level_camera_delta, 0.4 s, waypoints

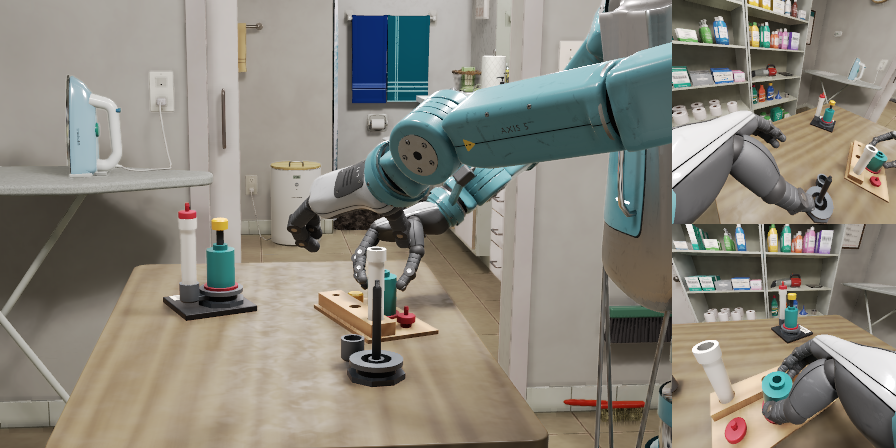R 69 360 1376, -27 77 -59, -91 0 41, 43, tips 15 17 124, 21 75 125, 4 76 125. L 24 224 1039, 16 71 69, 97 -1 -23, 83, tips 15 2 124, 21 -96 126, 4 -96 126. Base. Camera 1136, 0 20 98, 100 0 0

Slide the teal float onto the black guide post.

R500502498500500500479t500504500i500495500m500495500 L500500499500500500501t499500500i500500500m500500500 B499500500
